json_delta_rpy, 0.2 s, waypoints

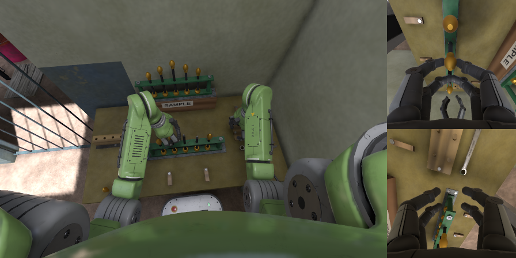R 407 -250 161, 0 1 -100, -95 -31 0, 40, tips 18 -28 147, 18 28 146, -18 28 146, -18 -28 146. L 395 36 205, 1 -29 -96, 100 -1 1, 16, tips 18 14 145, 18 -19 145, -18 -5 142, -18 5 142. Base. Camera 90 -8 888, 43 -5 -90, -11 -99 0

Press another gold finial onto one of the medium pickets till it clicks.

{"right": {"position": {"x": 0.3, "y": 0.0, "z": 0.1}, "rotation": {"roll": 0.0, "pitch": 0.1, "yaw": 0.0}, "index": {"index_x": 0.0, "index_y": 0.1, "index_z": 0.2}, "middle": {"middle_x": 0.0, "middle_y": -0.5, "middle_z": 0.1}, "ring": {"ring_x": 0.0, "ring_y": -0.6, "ring_z": -0.3}}, "left": {"position": {"x": -3.3, "y": 1.0, "z": -19.9}, "rotation": {"roll": 0.1, "pitch": 0.5, "yaw": 0.0}, "grip": 0.01, "thumb": {"thumb_x": 0.4, "thumb_y": -30.5, "thumb_z": -17.9}, "index": {"index_x": 0.0, "index_y": 46.1, "index_z": -28.2}, "middle": {"middle_x": 0.0, "middle_y": 31.2, "middle_z": -22.6}, "ring": {"ring_x": 0.0, "ring_y": -31.2, "ring_z": -22.6}}}
